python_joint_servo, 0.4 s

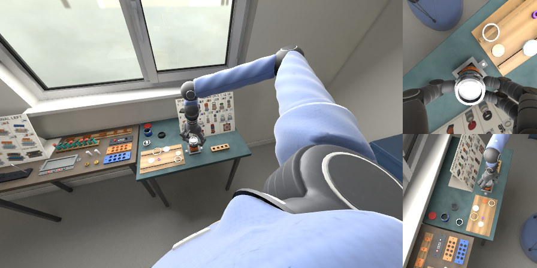R joints 95 57 -110 120 -74 -6 124, 619 -334 86, 0 0 -100, 88 47 0, 49, tips 0 -37 163, 15 34 161, -15 34 161. Torso joints 664. Head -35 46. Camera 122 -53 760, 57 -39 -72, -57 -82 0
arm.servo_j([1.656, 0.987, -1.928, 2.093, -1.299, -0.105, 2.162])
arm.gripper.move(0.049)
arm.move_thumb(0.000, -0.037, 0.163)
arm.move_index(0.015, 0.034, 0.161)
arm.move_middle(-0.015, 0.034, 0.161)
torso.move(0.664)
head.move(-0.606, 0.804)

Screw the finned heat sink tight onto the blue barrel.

arm.servo_j([1.620, 0.988, -1.890, 2.087, -1.317, -0.113, 2.805])
arm.gripper.move(0.034)
arm.move_thumb(0.000, -0.029, 0.160)
arm.move_index(0.015, 0.029, 0.159)
arm.move_middle(-0.015, 0.029, 0.159)
torso.move(0.669)
head.move(-0.604, 0.803)
